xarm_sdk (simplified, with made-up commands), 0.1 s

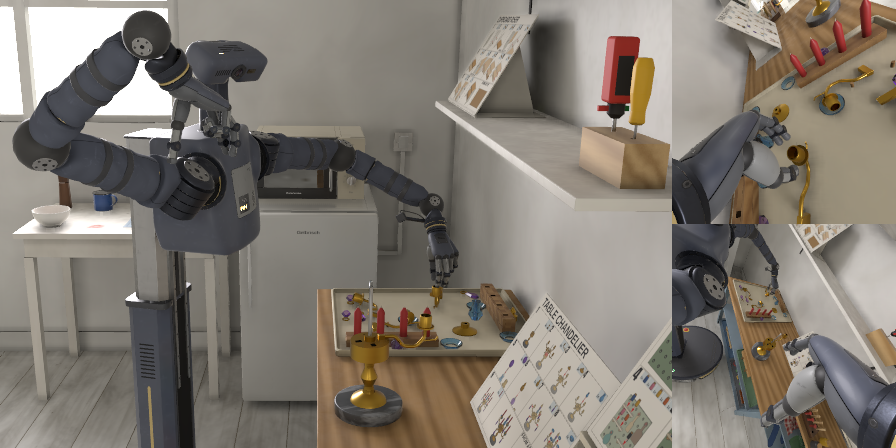R 220 -460 607, 0 0 -100, 50 87 0, 96, tips 15 -12 123, 24 106 124, 6 107 125, -10 40 66, -21 39 60. L 536 449 102, 1 1 -100, -46 89 1, 40, tips 15 -19 125, 24 -75 126, 6 -75 126, -10 -40 66, -21 -39 59. Base. Camera 747 -1639 829, -23 94 -26, 97 24 1
right.set_servo_cartesian([220.1, -460.0, 607.0, 180.0, 0.1, 150.0])
right.set_gripper_position(850)
right.move_thumb(14.9, -12.0, 123.0)
right.move_index(23.5, 106.3, 124.1)
right.move_middle(5.9, 106.5, 125.1)
right.move_ring(-9.9, 39.8, 65.8)
right.move_little(-21.5, 38.9, 59.7)
left.set_servo_cartesian([536.4, 448.9, 101.7, 179.7, 0.7, -152.6])
left.set_gripper_position(357)
left.move_thumb(15.0, -19.4, 124.8)
left.move_index(23.8, -74.7, 125.7)
left.move_middle(5.9, -74.8, 125.8)
left.move_ring(-9.9, -39.9, 65.9)
left.move_little(-21.2, -39.4, 59.2)
base.move(0.0, 0.0, 0.0)

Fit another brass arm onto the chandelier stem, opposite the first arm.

right.set_servo_cartesian([220.0, -460.1, 607.0, 179.9, 0.1, 150.0])
right.move_thumb(15.0, -12.0, 122.9)
right.move_index(23.7, 105.9, 123.9)
right.move_middle(5.9, 106.7, 125.1)
right.move_ring(-10.0, 39.8, 65.3)
right.move_little(-20.9, 38.9, 59.3)
left.set_servo_cartesian([535.9, 446.8, 84.6, 180.0, 0.3, -152.6])
left.set_gripper_position(359)
left.move_thumb(15.2, -19.9, 124.8)
left.move_index(23.7, -74.8, 125.7)
left.move_middle(5.8, -74.8, 125.8)
left.move_ring(-9.9, -40.3, 65.8)
left.move_little(-21.6, -39.4, 58.3)
